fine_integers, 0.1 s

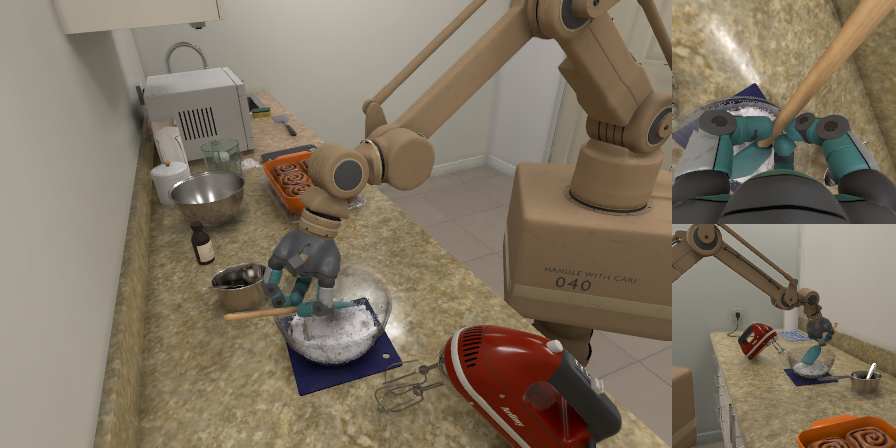R 574 -536 140, 42 -26 -87, -40 -91 8, 14, tips 0 -23 109, 12 7 111, -13 7 110. Camera 991 -296 559, -80 -31 -51, -32 95 -6
57441,-53602,13998,28244,-5594,7114,1417,0,-2334,10870,1227,709,11109,-1293,747,11019

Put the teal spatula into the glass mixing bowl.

57038,-53342,12646,28072,-5701,5853,1025,0,-2159,10788,1012,600,10899,-1184,641,10893
